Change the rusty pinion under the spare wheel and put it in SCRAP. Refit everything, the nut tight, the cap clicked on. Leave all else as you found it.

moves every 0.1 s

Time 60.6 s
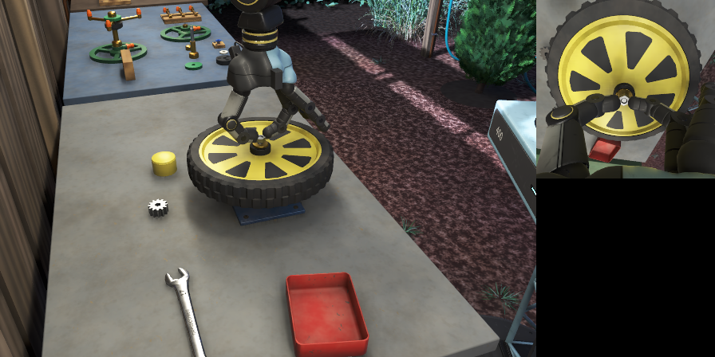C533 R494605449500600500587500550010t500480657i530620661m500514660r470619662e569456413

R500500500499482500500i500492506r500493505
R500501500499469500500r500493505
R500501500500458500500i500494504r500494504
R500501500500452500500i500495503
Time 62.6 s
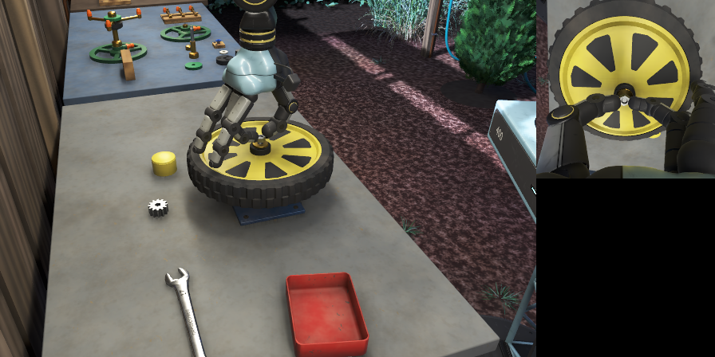C533 R493605449500600500424500435010t500481658i530610668m500514660r470610668e574454443

R501502498500449500500
R501502499499449500500
R501502499499449500500
R501502499499450500500
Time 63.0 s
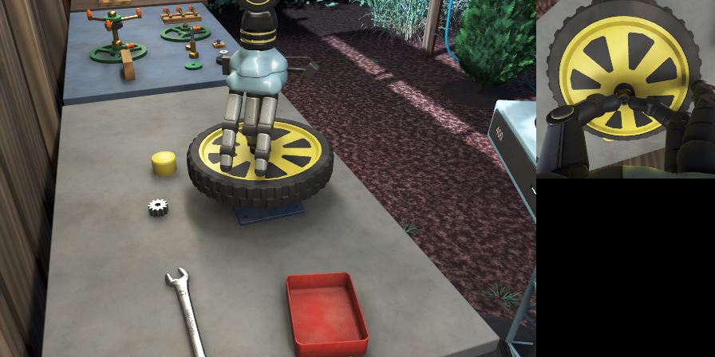C533 R494605449500600500486500401010t500480658i530610668m500514660r470610668e575454450

R501502499500450500500
R501502499500449500500
R501502499500449500500
R501502500499449500500
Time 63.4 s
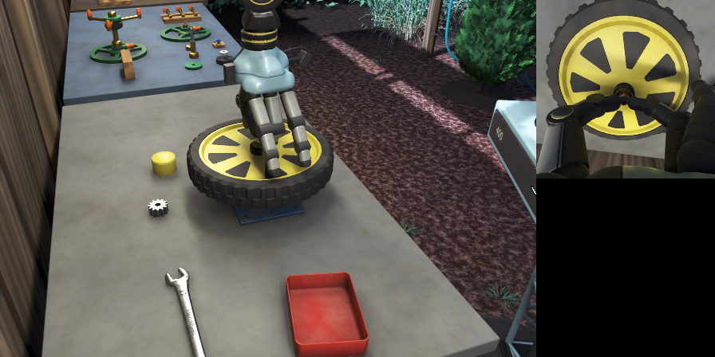C533 R494604449500600501554501416010t500480658i530610668m500514660r470610668e576455457

R501502500499449500500
R501501500499452500500
R501501500500468500500
R500502500500486500500
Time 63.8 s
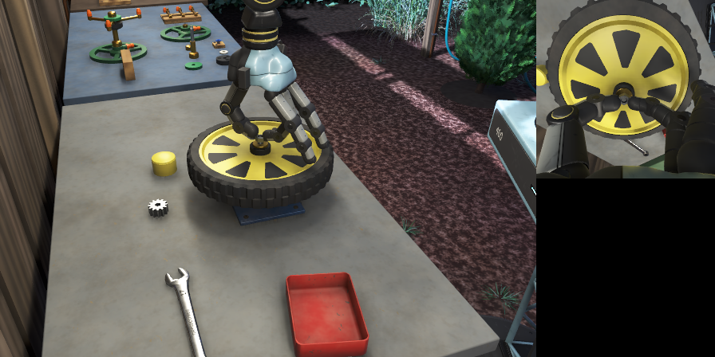C533 R494604449500600500590500457010t500480658i530610668m500513660r470610668e577457464

R500502499
hold
hold
R500498500
R500495500
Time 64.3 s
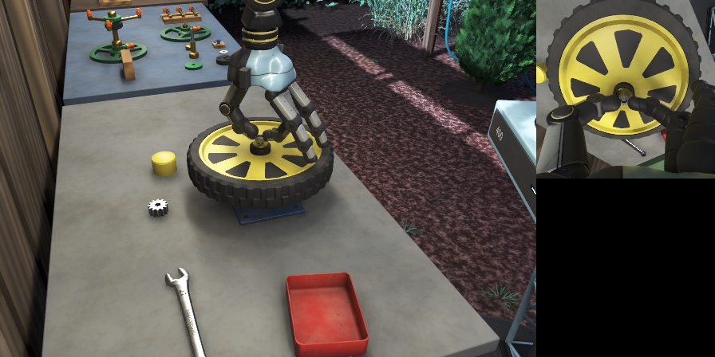C533 R494604449500600500591500458010t500480658i530610668m500513660r470610668e577457465

R500492500t500504498i500499501m500495498r500499501
R500490500i500497502m500494498r500497502
R497483502500504500500t500505498i500495503m500493497r500495503
R491476504500509500500i500493504r500493504
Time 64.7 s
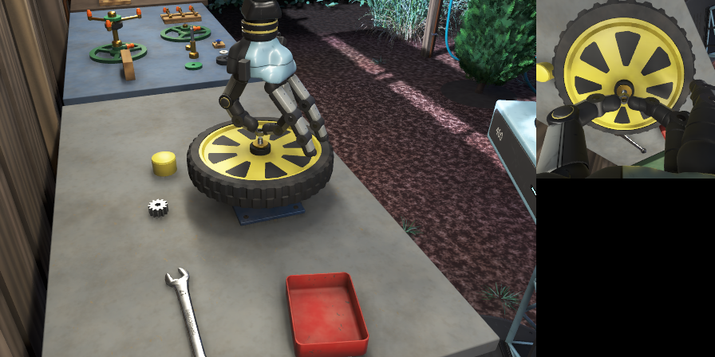C533 R494600449500600500590500456009t500480658i530608669m500513660r470608669e580456463

R476473510500516500500t500506497i500492504m500491496r500492504
R462475517500522499500i500493504r500492504
R452484522500527499500i500493504r500493504
R448492524500530500500
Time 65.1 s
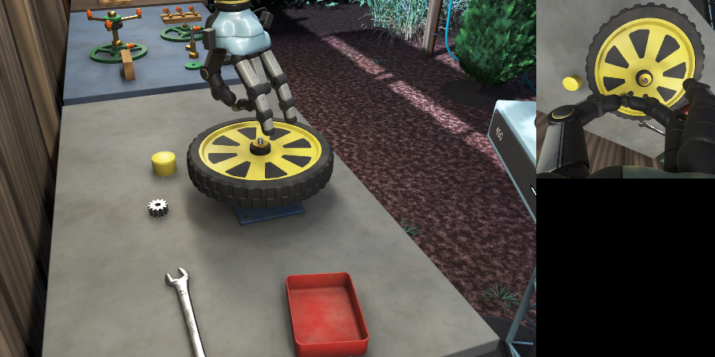C533 R481590455500600500574500432009t500481658i530600674m500513661r470599674e576457463

R447501524501531500500i500496502m500491495r500496502
R446508524501532500500
R448516524501530500500
R451522523501528501500
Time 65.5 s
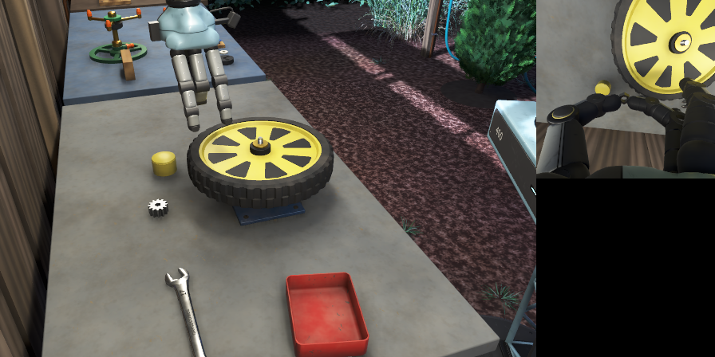C533 R459592465501600500538499407009t500481658i530596676m500513661r470595676e560468466

R455530521501522501500
R459538518501516501500
R468546514501508501500
R478552511
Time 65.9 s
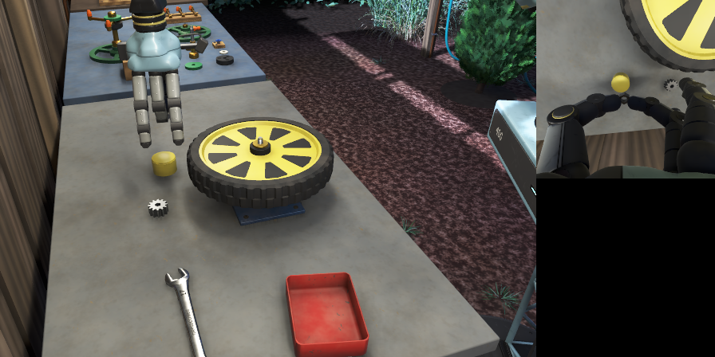C533 R443606473501600500514499401009t500481658i530596676m500513661r470595676e543484468

R490552505
R499548501
R503534498
R503521499
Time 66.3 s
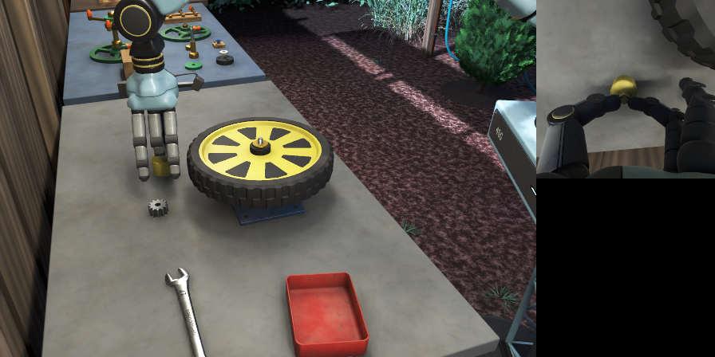C533 R440625474501600500514500401009t500481658i530596676m500513661r470595676e536493470

R501511500
R501509500
hold
R501507500
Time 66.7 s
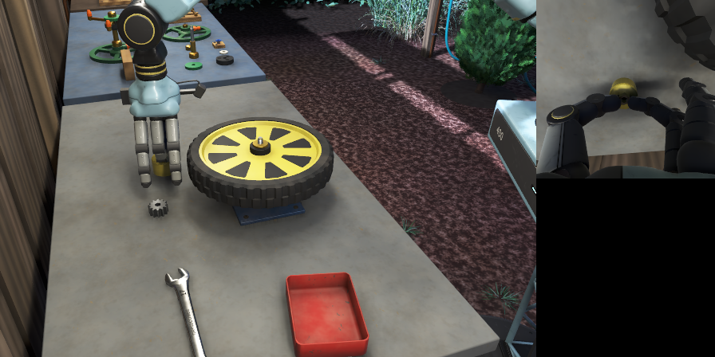C533 R441627474500600500514500401010t500481658i530596676m500514659r470595676e536494471

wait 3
Rt500503499i500499500m500495498
R500505500t500500501i500499500m500499500
R500504500t500499500i500501500m500501500
R500502499i500501500
R501497499t500498500m500501500
R500489500t500498500m500502500
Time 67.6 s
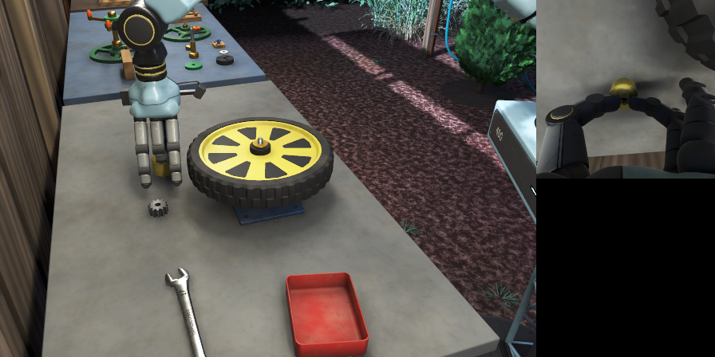C533 R441627474500600500514500401012t500480657i530596676m500515659r470595676e536494470

R498479501t500494500i500502499m500506500r500502499
R498471501t500492501i500515492m500510501r500515492
R505461498499500500500t500489501i500519489m500512501r500517491
R515454493t500488502i500518489m500513501r500516490
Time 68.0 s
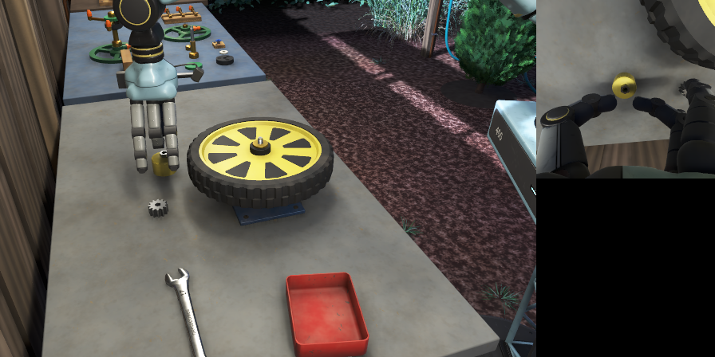C533 R441616474500600500514500401027t500473658i530607670m500523660r470606671e540489470

R529456487499500500500t500490501i500514490m500511500r500515489
R541466481498500499500t500494501i500511491r500513490
R550477477r500509493
R553484476498501499500t500499499i500504496r500505496
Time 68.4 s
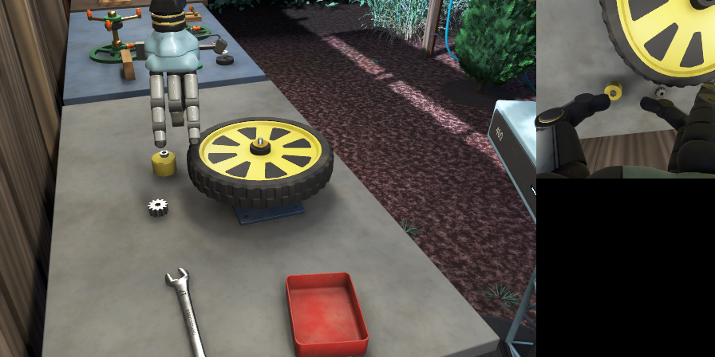C533 R456602467500600498514498401046t500464659i530621660m500534660r470622659e554473466

R555491475i500505496r500503498
R555496475498500499500
R556500475r500501499
R555503475498500499500i500501499
